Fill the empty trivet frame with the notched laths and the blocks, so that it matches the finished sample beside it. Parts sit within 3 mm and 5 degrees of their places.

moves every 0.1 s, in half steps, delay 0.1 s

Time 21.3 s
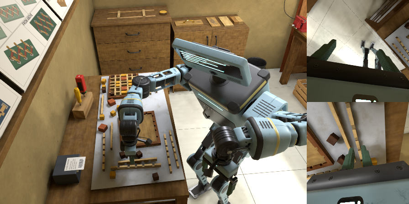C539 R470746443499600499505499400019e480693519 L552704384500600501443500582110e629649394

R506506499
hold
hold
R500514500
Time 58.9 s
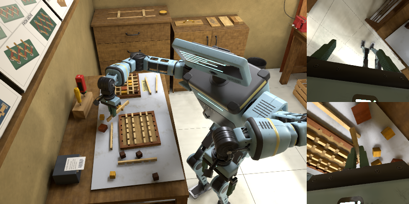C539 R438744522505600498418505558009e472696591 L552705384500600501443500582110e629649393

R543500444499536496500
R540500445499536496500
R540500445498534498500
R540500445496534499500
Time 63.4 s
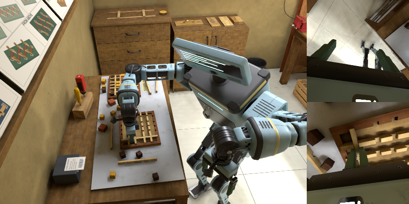C539 R464756486499600500486499599009e467699562 L552704384500600501443500582110e629649394

hold
hold
hold
R500490500
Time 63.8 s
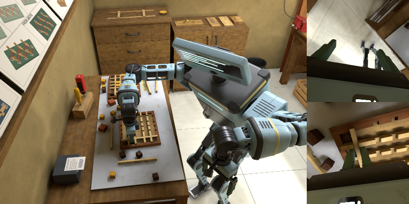C539 R464756486499600500486499599017e467699562 L552704384500600501443500582110e629649394

R500478498
R500456488
R500440472500500500503
R498450445500502500500
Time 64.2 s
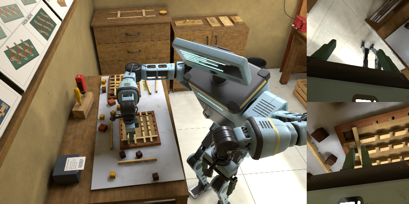C539 R464750484499600500486500599019e467697561 L552704384500600501443500582110e629649394

R496472420
R496490406500502500500
R496498404500502500500
R497506409500502500500
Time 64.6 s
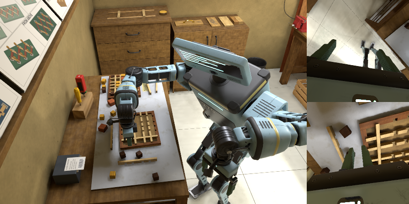C539 R463744467500600501488499599020e469693545 L552705384500600501443500582110e629649394

R496512417500502500500
R497518439
R497520465
R498514488
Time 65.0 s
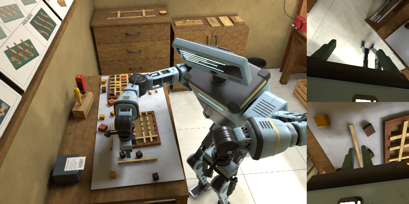C539 R463747452501600501489499599020e475694527 L552705384500600501443500582110e629649394

R499506496
hold
hold
R500512502
R500528502
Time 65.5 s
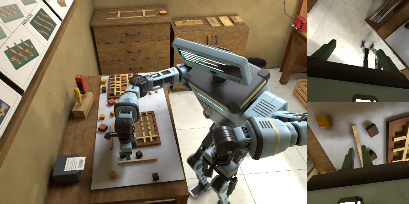C539 R463748450500600501489499599020e476695525 L552704384500600501443500582110e629649394

R500546502
R500554502498500500500
R498540500
R500518500
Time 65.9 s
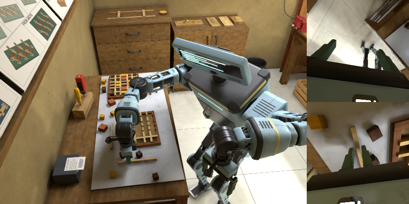C539 R463757451500600500489500599020e476700526 L552705384500600501443500582110e629649394

hold
hold
hold
R500500500500500500480
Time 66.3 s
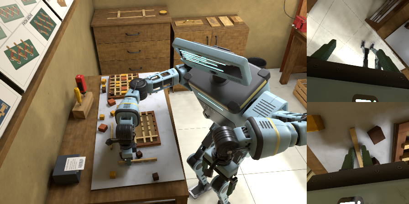C539 R463759451500600500489500599020e476701526 L552704384500600501443500582110e629649394

hold
hold
hold
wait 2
R500486500
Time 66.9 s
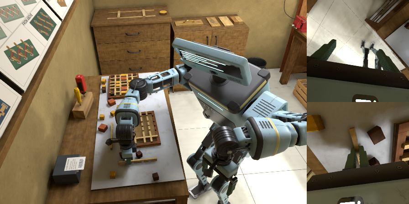C539 R463759451500600500489500599009e476701526 L552704384500600501443500582110e629649394

R500466502
R499442508
R501428522
R500444557496500499500e475466563
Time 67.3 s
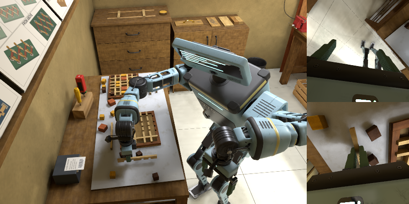C539 R463752451500600500489500599009e475698527 L552705384500600501443500582110e629649394

R501470587494500497500
R499490603492498497500
R501498605492498497500
R503500606492498497500
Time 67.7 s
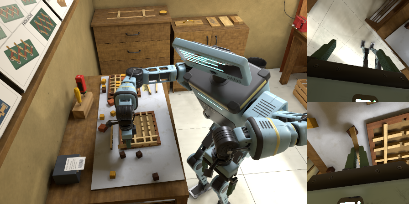C539 R463744468500600495488505599009e469693546 L552704384500600501443500582110e629649393

R503504604493498495500
R501516599495498495500
R501524589494498497500
R499530559
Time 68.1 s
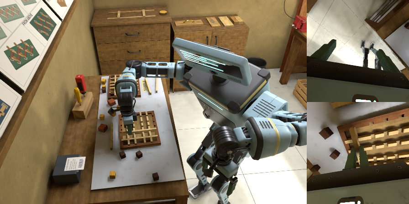C539 R463745490502599490487510599009e468696571 L552704384500600501443500582110e629649393

R500530528
R501518508
R500506502500500500500
hold
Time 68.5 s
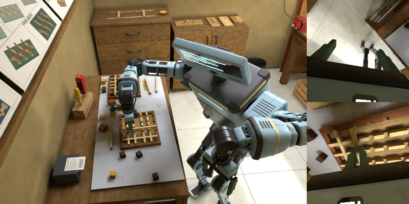C539 R463750498503599488486512598009e469699580 L552705384500600501443500582110e629649393

R500500500
hold
R498502500498500500500
R498506500496500499500
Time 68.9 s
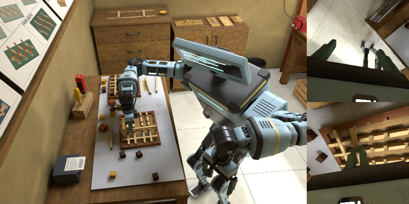C539 R463750498503599488487512598009e469699581 L552704384500600501443500582110e629649394

R500510500
R500510500
R502512500
R502512500
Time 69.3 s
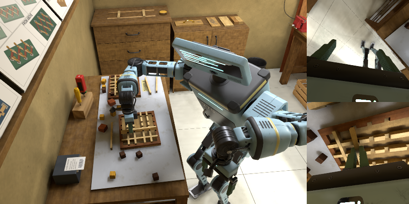C539 R463752498503599486487514598009e469700581 L552704384500600501443500582110e629649394

R502512500
R498506500500500502500
R496504499
R496504501
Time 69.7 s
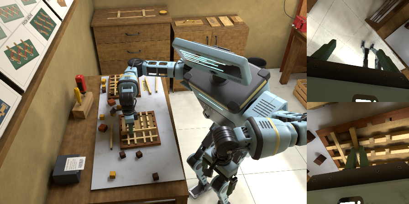C539 R463754498502599486487514598009e469701582 L552704384500600501443500582110e629649394

R497504504
R499504506500498500500
R499504510502498500500
R499508508512500502500
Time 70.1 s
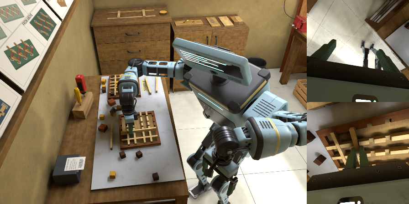C539 R463754498502599486486515598009e470701582 L553705384500600501443500582110e629649393

R499510504520500503500e493488469
R500514502518500503500
R500516502514500504500
R500514502510500503500
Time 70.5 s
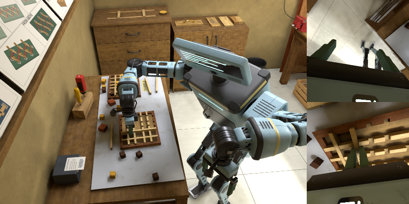C539 R463755498500600495486505599009e469699578 L553705384500600501443500582110e629649393

R500508500508500501500
R500504502504500501500
hold
hold
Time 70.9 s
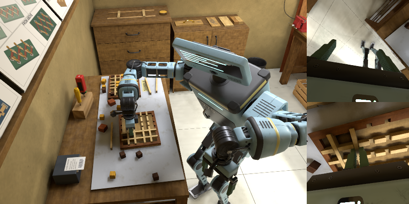C539 R463757498499600500486500599009e468699575 L552704384500600501443500582110e629649394

R500500500500500500500
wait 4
R500500500500500500510
R500500500500500500508
hold
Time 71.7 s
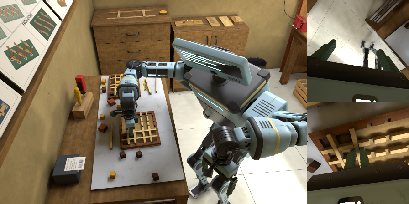C539 R463757498499600500486500599018e468699575 L552704384500600501443500582110e629649394

hold
R500494500
R500482500
R499464508500498500500
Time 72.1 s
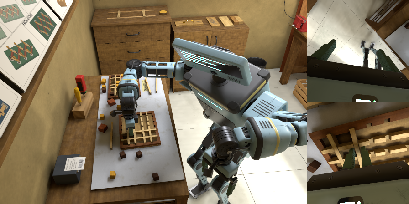C539 R463756498499600500486500599017e468699575 L552704384500600501443500582110e629649394

R498444524500492500500
R497440550500484500500
R496460578500474500500
R500482599500466498500
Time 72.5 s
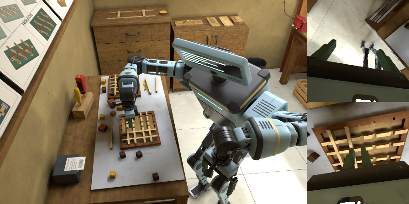C539 R462745506499600499478500597017e469695580 L552705384500600501443500582110e629649394

R505496606502464498500
R509500604500464500503
R513500605500464500500
R519500606502464498500
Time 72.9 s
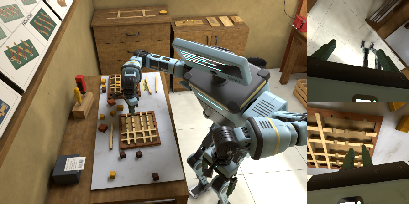C539 R463744529499600499452500588020e477696601 L552705384500600501443500582110e629649394

R523500603502466498500
R526500601500466500500
R529500601500464500500
R534500600500464498500
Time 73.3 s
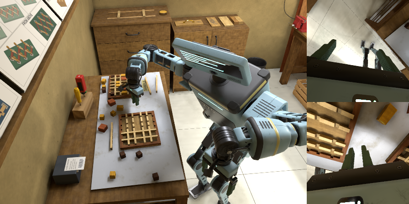C539 R469744551499600500431500572020e491698621 L552705384500600501443500582110e629649393

R538498599500464498500e593510568
R542500597502464500500e600516561
R544500596502464500500
R547500594500464500500
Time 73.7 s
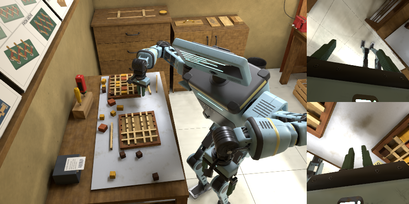C539 R476744570499600500416499554020e512700637 L552705384500600501443500582110e629649394

R551500592500464498500
R553500591500464500500
R553500591500464500500e631498517
R554502589502464500500e626502507
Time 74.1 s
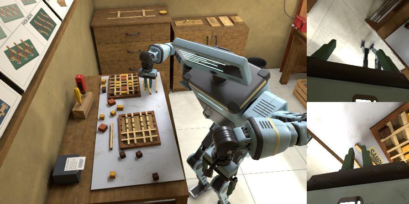C539 R489744593499600500404499527020e539702645 L552705384500600501443500582110e629649393

R554508583502466500500e618510495
R547514568500472500500e595516488
R530520545500482500500
R515518522502490500500
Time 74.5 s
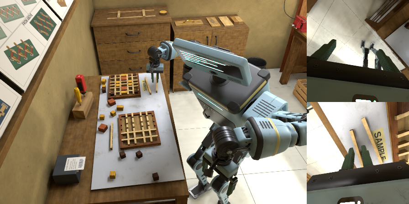C539 R499746609499600500400499504020e564704645 L552705384500600501443500582110e629649394

hold
R502502500
R500500500
hold
R500506500
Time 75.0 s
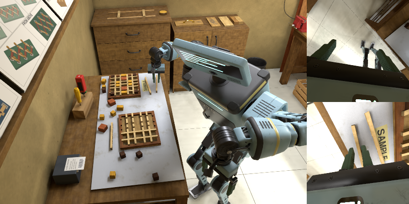C539 R501748610499600501400499501020e569705644 L552704384500600501443500582110e629649394

R500518500
R502534500
R502552500e507516497
R500552500e501516496
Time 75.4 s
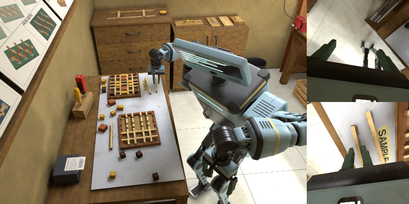C539 R501752610499600501400499502020e569705644 L552704384500600501443500582110e629649394

R500530500e502508498
R500510500
R500502500500500500500
R500502500
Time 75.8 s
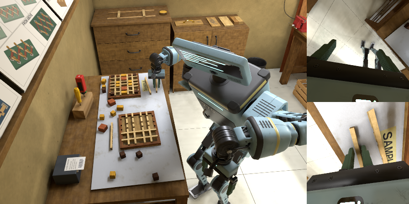C539 R501759610499600501400499501020e570707644 L552704384500600500443500582110e630648394

hold
R500500500500500500480
R500500500
hold
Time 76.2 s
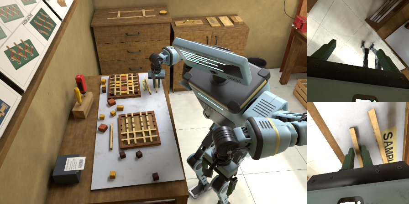C539 R501759610499600501400499501016e570707644 L552705384500600501443500582110e629649393

hold
hold
hold
R500484500
R498466498
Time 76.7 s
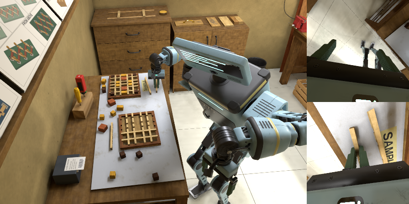C539 R501759610499600501400499501009e570707644 L552704384500600501443500582110e629649393

R495442491500504500500e479490503
R487428480500510498500e464482511
R470444457500520498500e431452512
R455472437499530496500
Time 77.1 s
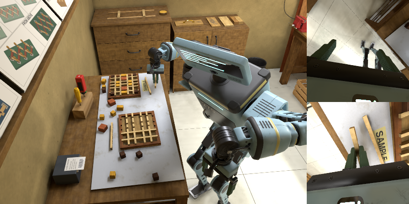C539 R498746607499600501400499507009e566704645 L552704384500600500443500582110e629648393

R449492424499536496500
R449496422499538496500
R453500420499536496500
R455500421498536498500e390502480
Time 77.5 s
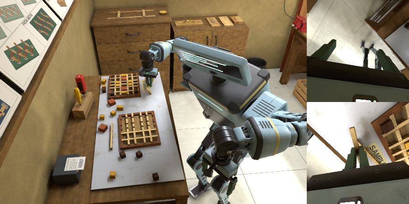C539 R488744591503600500406503533009e543696646 L552704384500600501443500582110e629649394

R455500419500536498500
R457500419498536498500
R460502417498536498500
R462500418498538498500
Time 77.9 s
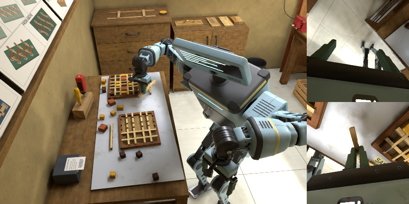C539 R478744574505600498418505557009e519696640 L552705384500600501443500582110e629649394

R464500416498538498500
R466500414498536498500
R466500412496536497500
R468500412496536499500
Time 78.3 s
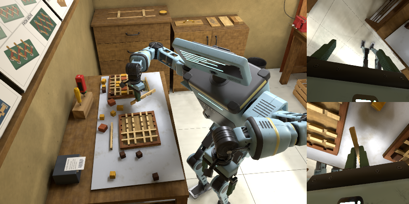C539 R470744555506600495437507577009e500697629 L552704384500600501443500582110e629649394

R473500411498536500500
R475500411498536500500e439504432
R477500410496536499500e447500434
R481502410496536499500
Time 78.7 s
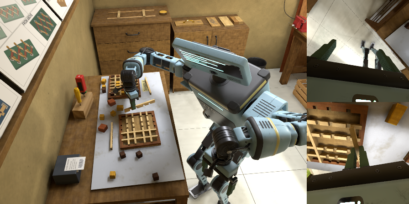C539 R464744536505600492460510591009e485699615 L552704384500600500443500582110e629649394

R485514413496536499500
R488524419496532499500
R492528446498522500500
R496528473500510500500
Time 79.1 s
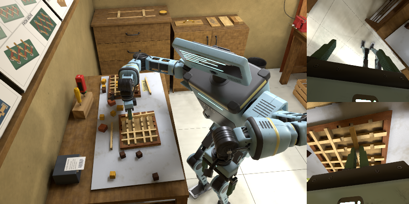C539 R461747518503599488483512598009e476701600 L552705384500600501443500582110e629649394

R499518492500504500500
hold
hold
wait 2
R500502502498500500500
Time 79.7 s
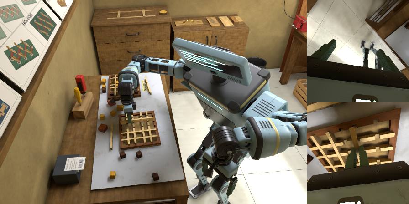C539 R461750516503599488487512598009e475702597 L552704384500600501443500582110e629649394

R500504502
R500506500498500500500
R500510500
R502512500
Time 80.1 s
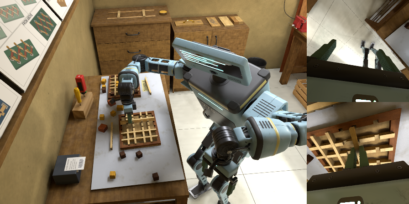C539 R461751516503599487487513598009e475703598 L552704384500600501443500582110e629649394

R502512500
R502512500
R500510500500500502500
R496508499499500504500
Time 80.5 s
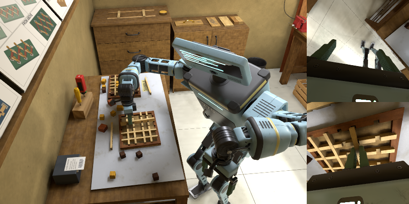C539 R461753516504599487487514598009e475703598 L552704384500600501443500582110e629649394

R496506501
hold
R497506506502498500500
R499506508
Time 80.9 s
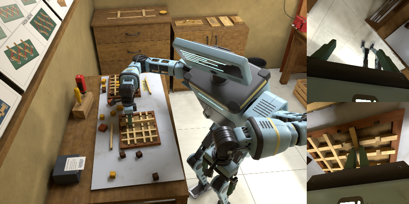C539 R461754516501599486486514598009e475704598 L553704384500600501443500582110e629649394

R499506508506500499500
R499510506516500500500
R499512504520500503500
R500514502516500502500
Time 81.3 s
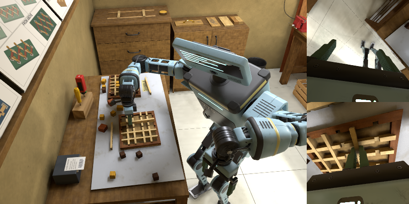C539 R461754517501600491486509599009e475704597 L552704384500600501443500582110e629649393

R500518500510500501500
R500514500508502503500
R500510500
hold
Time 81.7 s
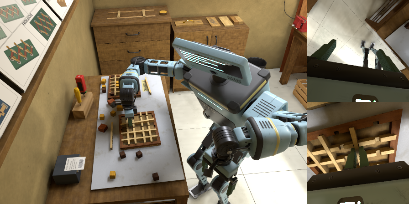C539 R461756516499600499486501599009e473704592 L552704384500600501443500582110e629649394

hold
R500500500
R500490500
R500482500
R500478500498500500500
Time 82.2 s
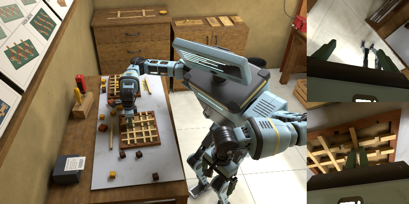C539 R461755516499600500487500599009e473704592 L552705384500600501443500582110e629649394

R502480498487500494500
R502484498475500490500
R500492500481500493500
Re504492511
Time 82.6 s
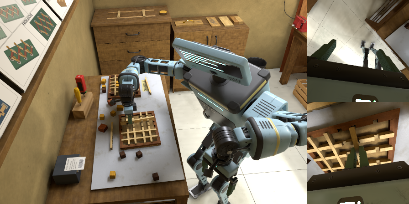C539 R461751516502600490487510599009e474703596 L552705384500600501443500582110e629649393

hold
hold
R500500500500500502500
R500500498497500508500
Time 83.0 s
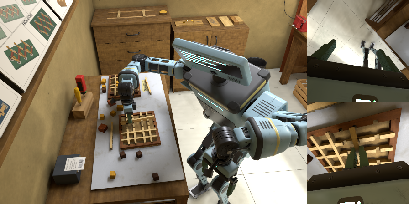C539 R461751516503599488487513598009e475702597 L552705384500600501443500582110e629649393

R500502498496502514500
R500506498497502510500
R500510500
R500512500
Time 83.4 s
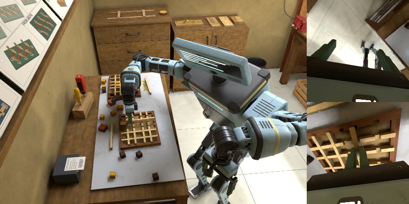C539 R461751516496599485487514598009e475702599 L552704384500600501443500582110e629649394

R500512500
R500510500
R498506500500500502500
R496504499499500504500
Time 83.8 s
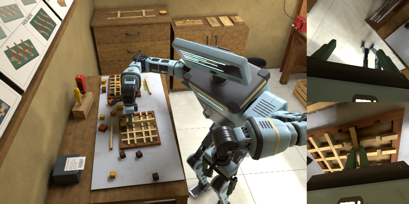C539 R461754516497599485487514598009e476703599 L552704384500600501443500582110e629649394

R496504501
R497502504
R497502506
R499504508502498500500
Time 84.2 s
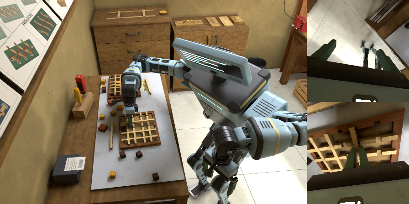C539 R461754516495599485486515598009e476703599 L553704384500600501443500582110e629649394

R499506506510498501500
R500508502520500503500
R500512500520500503500
R500514500512500504500
